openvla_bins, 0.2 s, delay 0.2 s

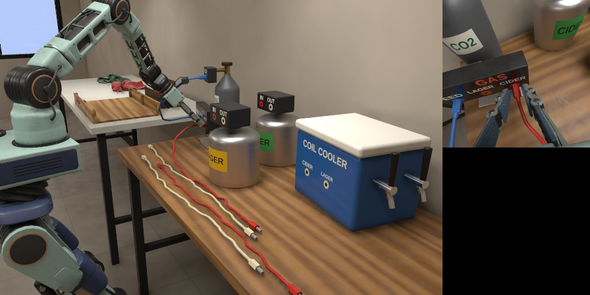R -97 -112 1638, 65 65 40, 27 30 -92, 30. Base. Camera 542, -1 -95 -32

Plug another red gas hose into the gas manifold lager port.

114 118 112 127 105 124 55 128 128 128
